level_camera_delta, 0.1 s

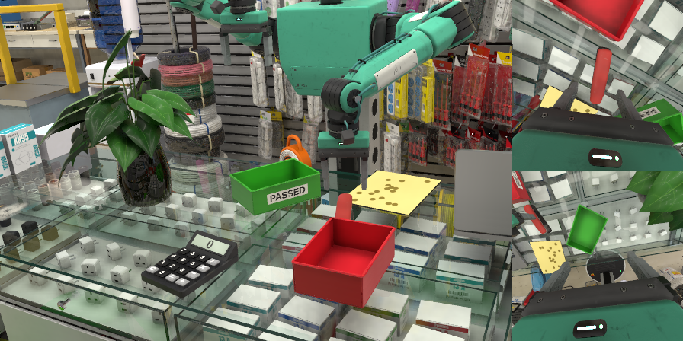R -43 250 1419, 0 100 0, -87 0 49, 110. L 163 509 1182, 1 100 0, -98 1 22, 74. Camera 620, -3 36 93, 100 8 0

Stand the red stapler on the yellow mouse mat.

R500500501500500500500 L495508497499500500500
